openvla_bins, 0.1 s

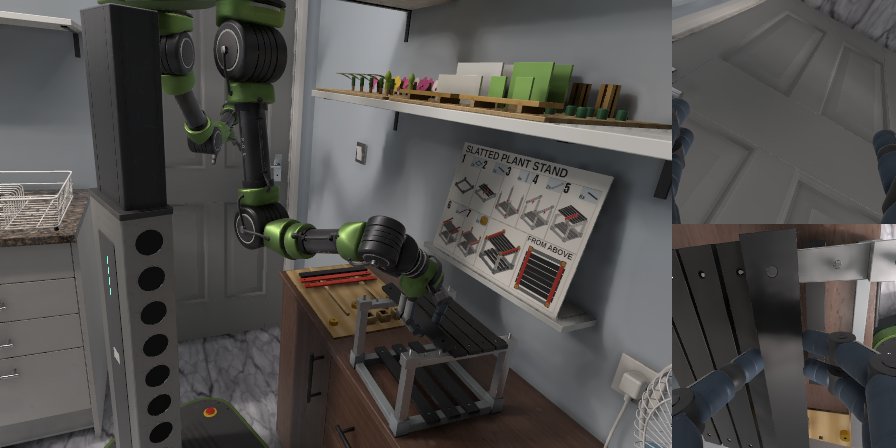R 188 206 878, 18 88 44, -92 31 -24, 25, tips 0 -22 145, 12 20 146, -12 20 146. L -497 -315 1948, -6 68 73, -76 45 -47, 126, tips 0 75 145, 12 -74 147, -12 -74 147. Base. Camera 1471, 8 -94 -32

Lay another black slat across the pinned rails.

127 130 128 127 129 128 20 128 128 128 128 128 128 128 128 128 128 128 128 128 128 128 255 128 128 128 128 128 128 128 128 128 128 128 128
